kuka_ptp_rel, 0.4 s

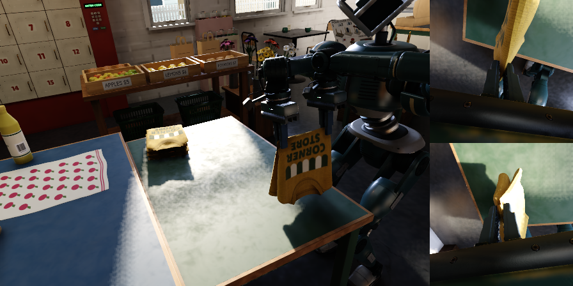R joints 96 -12 -73 43 88 -97 -124, 531 118 225, -1 18 -98, 0 -98 -18, 8. L joints 117 32 -98 115 -69 96 -99, 366 121 224, 0 17 -99, 0 -99 -17, 8. Torso joints 287. Base. Camera 983 688 618, -35 -81 -47, -90 43 -7

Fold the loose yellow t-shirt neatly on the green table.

R: PTP_REL {A1 -0.10, A2 -0.71, A3 -0.10, A4 -2.01, A5 -0.03, A6 0.14, A7 -1.26}
R: GRIP(6.8)
L: PTP_REL {A1 -0.44, A2 -0.19, A3 -0.28, A4 -0.88, A5 -0.27, A6 -0.01, A7 -0.73}
L: GRIP(7.2)
SET_base({forward -65.0, left 0.0, turn_left 0.00})
